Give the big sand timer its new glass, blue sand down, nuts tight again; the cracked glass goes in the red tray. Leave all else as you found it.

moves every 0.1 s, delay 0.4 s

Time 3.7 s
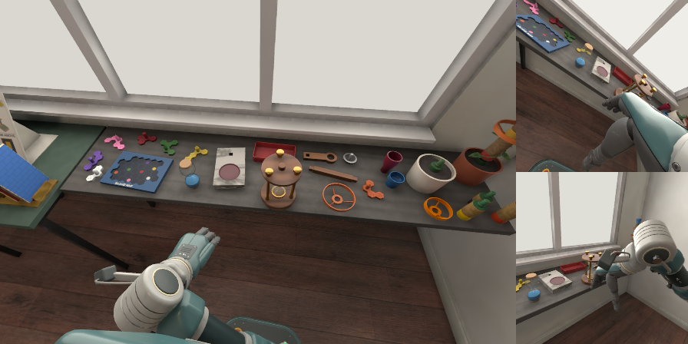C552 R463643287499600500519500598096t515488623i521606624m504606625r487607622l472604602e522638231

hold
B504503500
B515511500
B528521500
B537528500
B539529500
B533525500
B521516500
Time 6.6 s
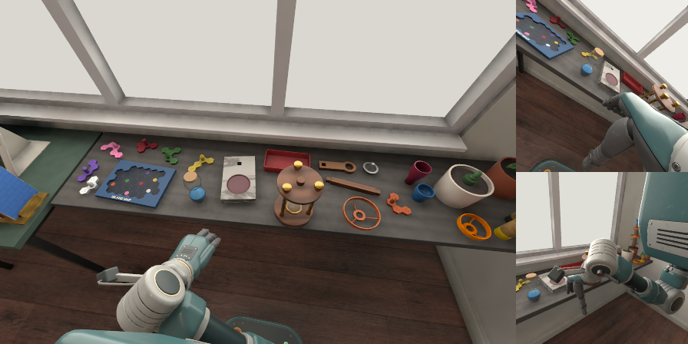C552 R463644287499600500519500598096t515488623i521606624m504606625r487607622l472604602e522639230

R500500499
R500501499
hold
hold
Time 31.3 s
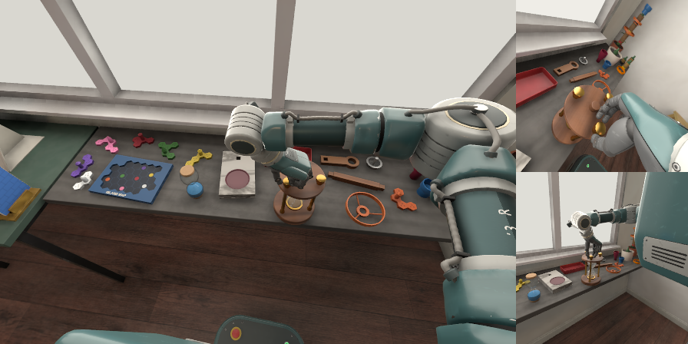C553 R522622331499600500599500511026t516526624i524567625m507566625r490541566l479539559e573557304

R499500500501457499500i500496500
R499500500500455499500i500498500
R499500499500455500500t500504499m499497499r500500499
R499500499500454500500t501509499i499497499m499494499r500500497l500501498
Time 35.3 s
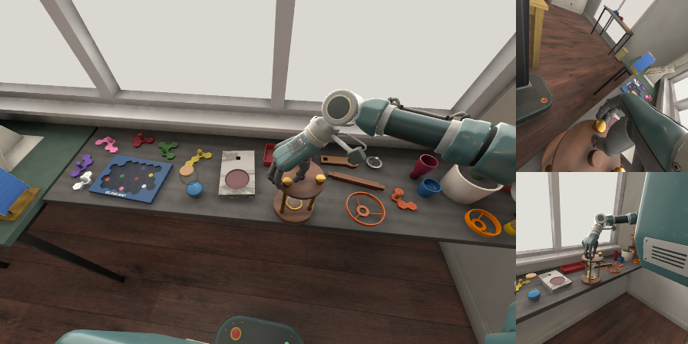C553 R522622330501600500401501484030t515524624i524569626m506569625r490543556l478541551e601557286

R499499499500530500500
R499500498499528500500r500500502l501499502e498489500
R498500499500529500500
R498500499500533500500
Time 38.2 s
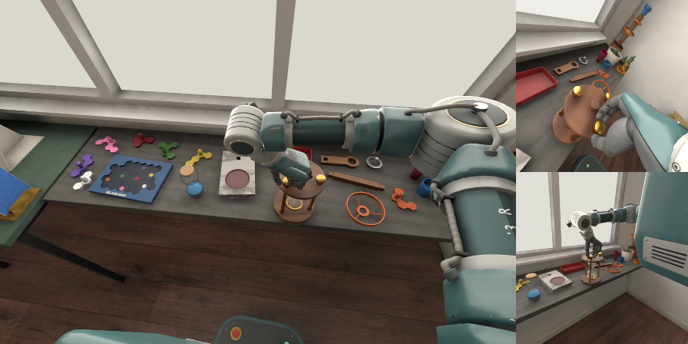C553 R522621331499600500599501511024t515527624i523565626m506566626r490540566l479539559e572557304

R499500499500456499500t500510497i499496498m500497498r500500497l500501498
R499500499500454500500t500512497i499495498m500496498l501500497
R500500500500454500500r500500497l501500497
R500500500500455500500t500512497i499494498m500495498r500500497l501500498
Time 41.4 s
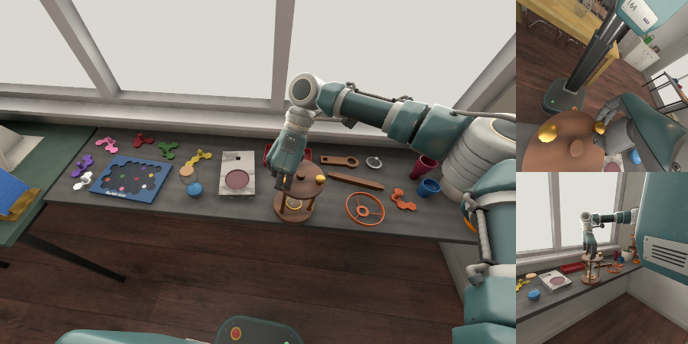C553 R521623330500600500455500411019t516528624i524562625m506562625r490543556l478542551e584560298

R500500500501525500500t500497500i500503500m500503500
R501499499500537500500e528499481
R500499499500547500500t500499500i500502500m500502500r500500501
R500499500500553500500i500502500m500503500r500500503l500499501e535494471
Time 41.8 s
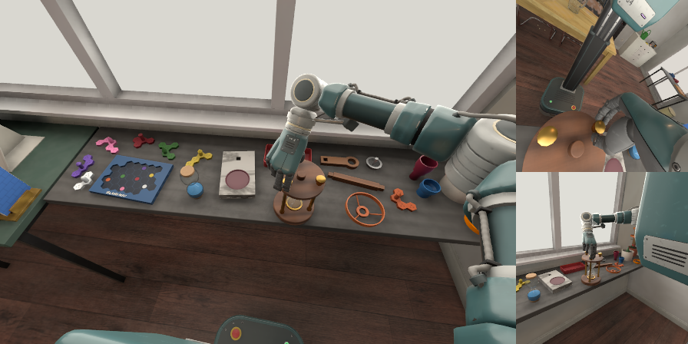C553 R521623330500600499445500417024t516526624i524565625m506564625r490542556l478542551e587561297

R500499500500554501500t499500500i500502500r500499503l501498505
R499498500500549501500r500499506l500499504e525483475
R498499500500541501500l501499506e515475483
R498500500501536500500
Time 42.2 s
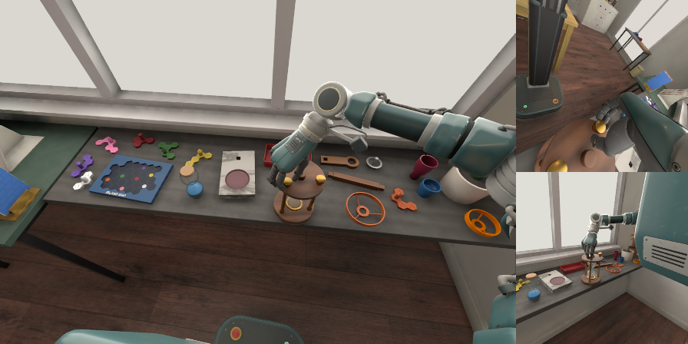C553 R521623330501600499409501458028t516524624i524567625m506567625r490542556l478542551e596560290

R499500499500533500500r500500502l501499503
R499498499500530500500r500500502
R499500498500529500500r500500502l500500501e500485498
R499500498500529500500r500500502l500500501
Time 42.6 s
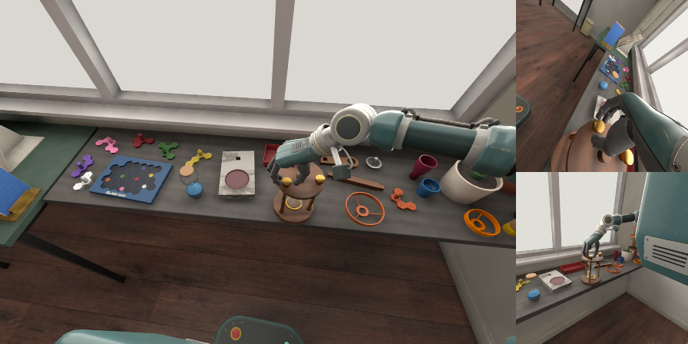C553 R521622331501600499405501532030t515524624i524569625m506569625r490541563l479540558e607549279

R499500499500532500500
R499500500500536500500
R498500500500540501500
R498500500500546501500e483514520
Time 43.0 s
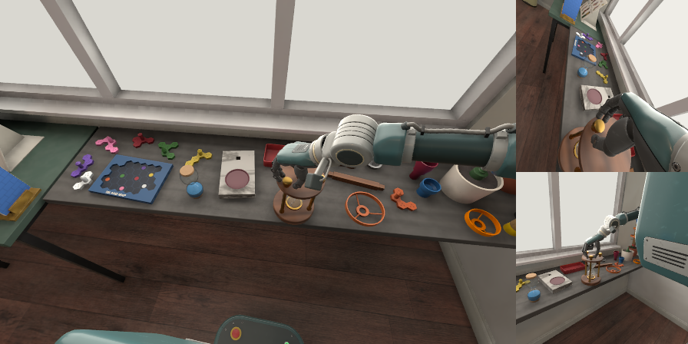C553 R521622330500600499428501569030t515524624i524569625m506569625r490540565l479539559e607544278

R498500499500551500500
R498499499500554500500e465510533
R498499499500554500500
R498500499499554499500e457512531
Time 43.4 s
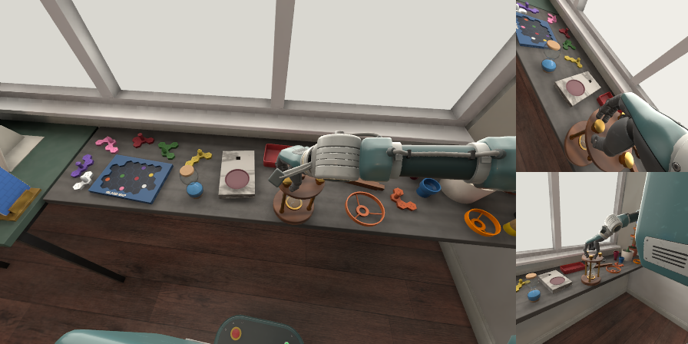C553 R521622331499600499480501598030t515524624i524569625m506569625r490540566l479539560e603550283

R498500498499555499500
R498499498499555500500
R499500498499552500500
R499500498499541500500
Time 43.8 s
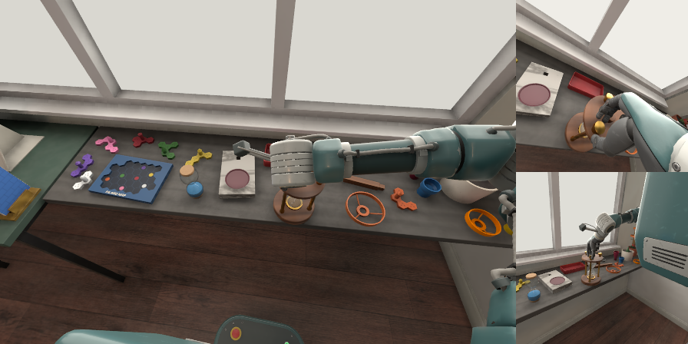C553 R521621331498600500557501582030t515524624i524569625m506569625r490540566l479539560e588555297

R498499499499528499500
R499498499500515499500
R499499499500505500500
R499500499
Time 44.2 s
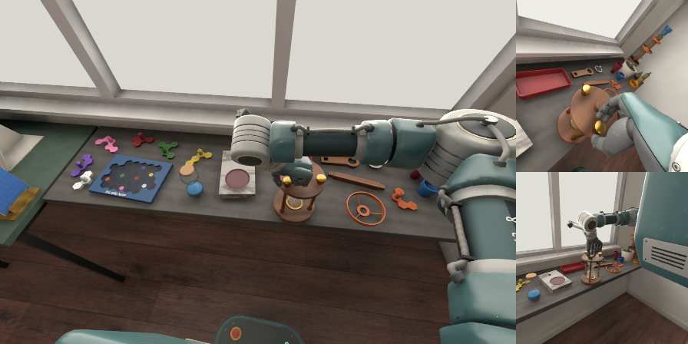C553 R522621330499600501597501523030t515524624i524569625m506569625r490540566l479539560e575561303

hold
hold
hold
hold
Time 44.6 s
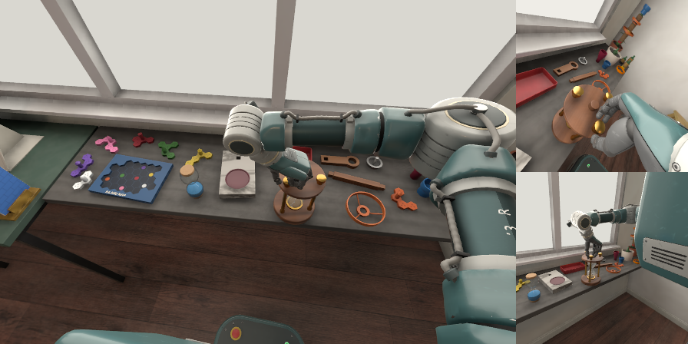C553 R522621331499600501600500509030t515524624i524569625m506569625r490540566l479539560e572558304

Rt500502500i500497500m500498500e498494501
R499500499500498500500t500505500i500495500m500496500
R499499499500495500500i500495500m500496500
R499499500500486500500t500504500i500495500m500496500
R499500499500476500500t500504500i500495500m500496500
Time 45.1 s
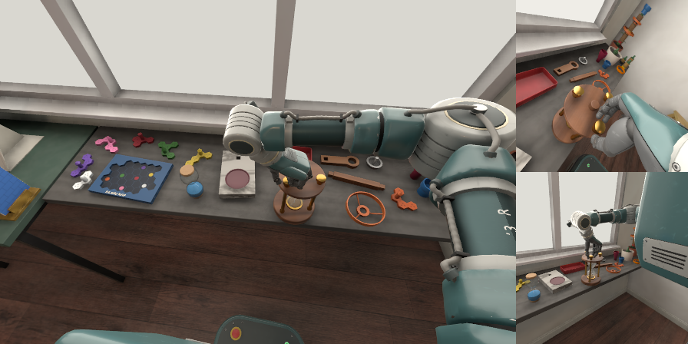C553 R521621330499600501600501510030t515524624i524569625m506569625r490540566l479539560e572558304

R499500499501465500500t499500500i500499500m500501500
R500500499501458499500t499504499i499498499m500499499r500500499l500500499
R500501499500455499500t500509497i499496498m500497498r500500497l500500497
R500500500500454499500t500512496i499495498m500495498l501500497
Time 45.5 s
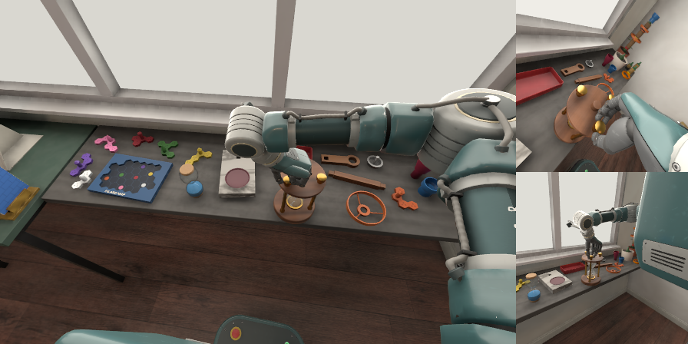C553 R521620331499600500595501530020t516528625i524563626m506564625r490540566l479539560e575554303

R500500500500454500500t500511497m500496499r500500497
R500500500500454500500r500500497l501501497
R500500500500455500500
R500500500501455500500m500497499r500500497l500500498
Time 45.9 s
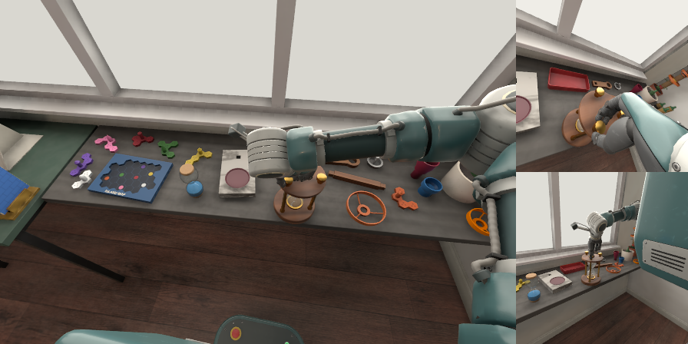C553 R521620331499600500564501577019t516529624i524562625m506564624r490540564l478539558e583550300

R500500500501454500500t499511497r500500497l500500498
R501500500500454500500
R501500500500454500500
R500500501499456501500t498509498i499494499r499501498l500501498
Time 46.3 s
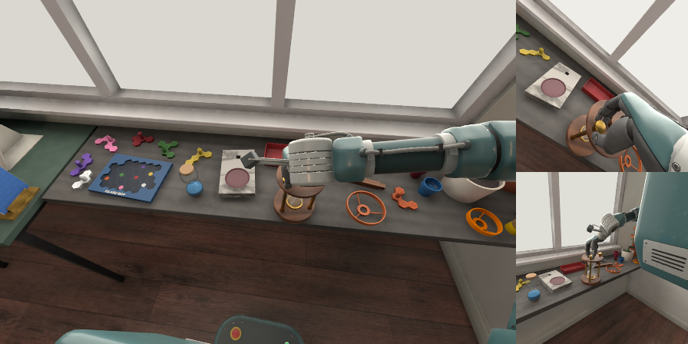C553 R521620330500600499491501600019t516529624i524562625m506563624r490540560l479540554e601548286

R498500501496463504500
R497499500494467505500
R498500499497460502500r500502499l500501499
R500501500504447499500
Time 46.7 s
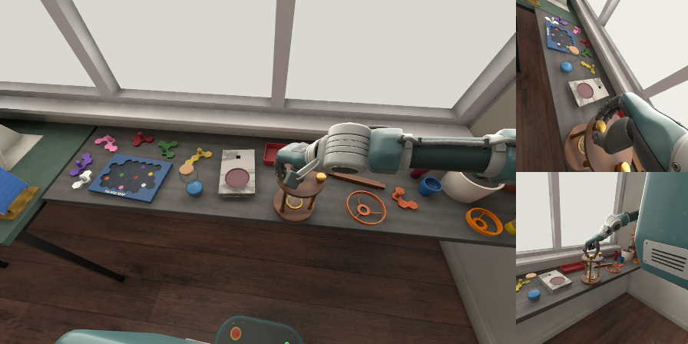C553 R521620330500600498430502571019t516530624i524563625m506564625r490541558l479540552e607543278

R500502501507443499500
R499502501505447500500
R499501500502452500500
R498501500500453500500
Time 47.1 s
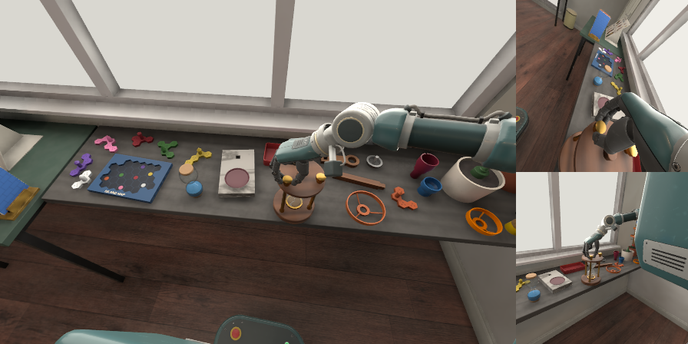C553 R521621330500600495401501516019t515529624i524562626m506564625r490542556l478542551e605550281

R498501500500453499500
R498501500500458499500
R498501499500467498500
R498500499500478499500
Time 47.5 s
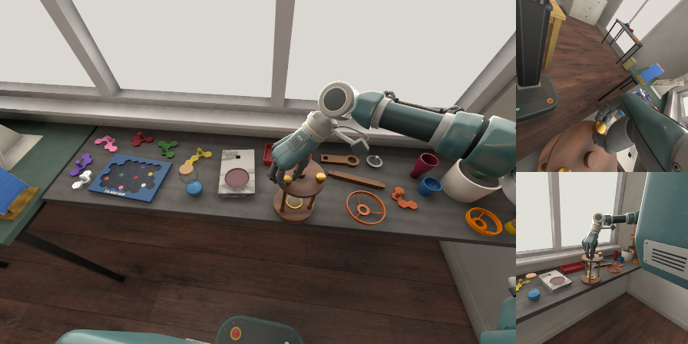C553 R521621330500600500417500445019t516529624i524562626m506564625r490543556l478542551e595558291

R498500499500490499500
R498501499
hold
hold
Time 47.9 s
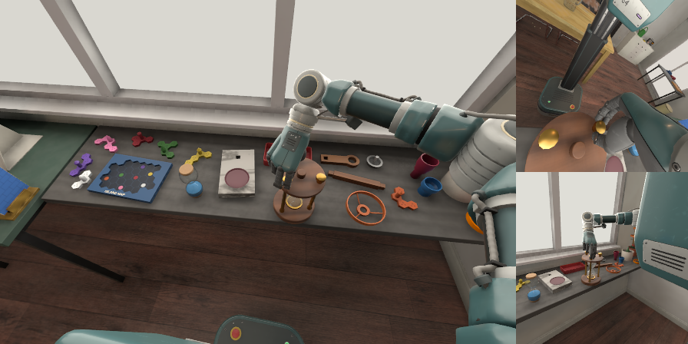C553 R521620330500600499453500411019t516529624i524562625m506563625r490543556l478542551e585560298

R498501499501501499500t499506498i500498499m500498499
R498501500501502499500t500501500i500499500m500499500
R499500500500504499500t500499500i500501500m500501500
R499500500500508500500t500499500i500502500m500502500
R499501500500518500500t500498500i500503500m500503500
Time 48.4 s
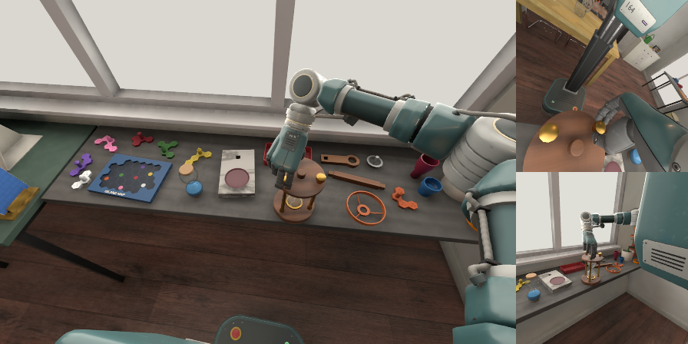C553 R521620330500600500455500411019t516529624i524562625m506563624r490543556l478542551e585560298

R499500500500529500500t500498500i500503500m500503500
R500499499500541500500t500497500i499503500e530497479
R500499499500550500500i499504500m500502500r500498502l500499501
R500498500500553500500i500503500r500498506l501498505
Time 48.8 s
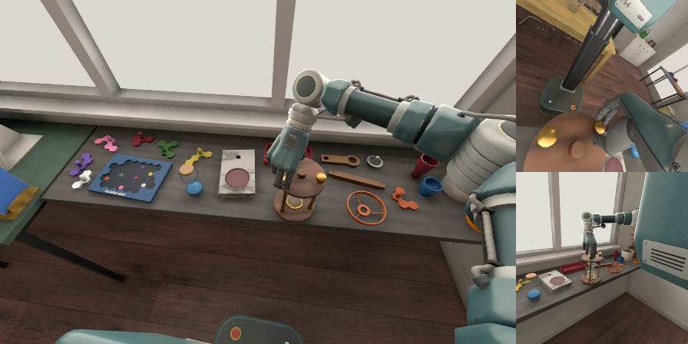C553 R522621330501600499442500418023t516527624i524565626m506565625r490543556l478542551e588561296

R500498500500553501500t499500500r500500505l500499504e529490471
R499499500500547501500m500501501r500500503l500499503e523481477
R499500499501541500500r500500502l501498503
R499501499501537500500r500500502
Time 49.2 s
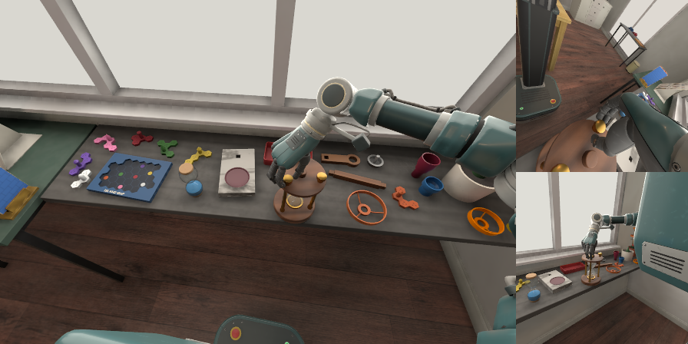C553 R521619330501600499403501474030t516524624i524569626m506568625r490541558l478540552e601558285

R498499499500534501500r500500502l501499502e504480493
R499499499500532501500r500500502l500500502
R498499499500531500500r500500502e500489499
R499500499499533500500l500501501
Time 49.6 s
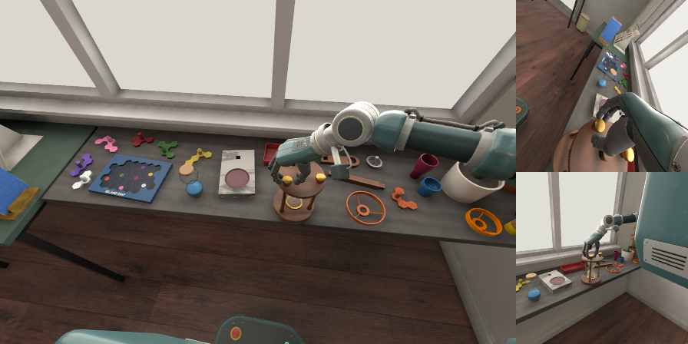C553 R521621330501600499407501537030t515524624i524569626m506569626r490541563l479538557e608551278

R499500499499536500500r500499501l500501501
R499500500500539500500r500499501
R498499500501545500500
R497499499500551500500e473510529
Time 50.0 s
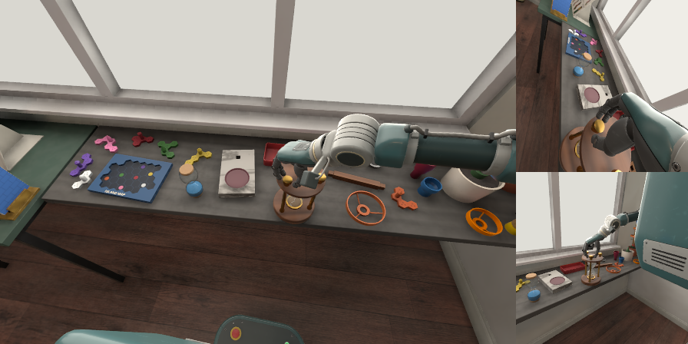C553 R521620330500600498435501576030t515524624i524569626m506569626r490541565l479538559e608546277

R498500499500554500500
R498500499500554500500e460510534
R498500499500554500500e457509532
R498499499499554499500
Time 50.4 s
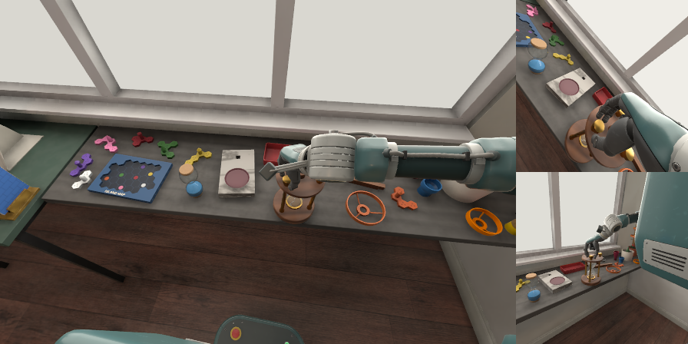C553 R521620331499600499496501600030t515524624i524569626m506569626r490540566l479539560e601552286

R498499498498555499500
R498499498499554500500
R499500498499544500500
R499499499499531500500
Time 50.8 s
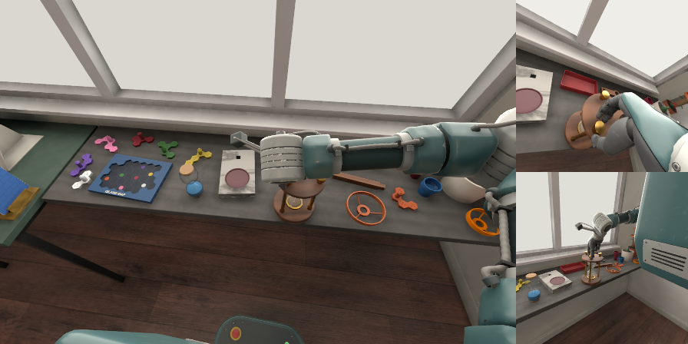C553 R521619331498600501569501572030t515524624i524569626m506569626r490540566l479539560e585556299

R499499499500517499500
R499500499500506499500
R499500499500501500500
hold
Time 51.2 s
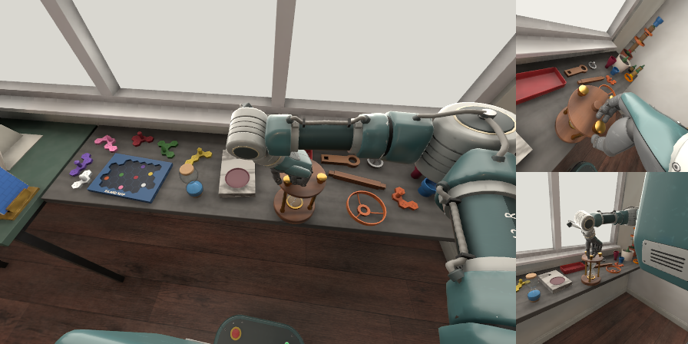C553 R521619331499600501599501515030t515524624i524569626m506569626r490540566l479539560e573558304

hold
R498499499
hold
Rt500502500i500498500m500498500e499493501
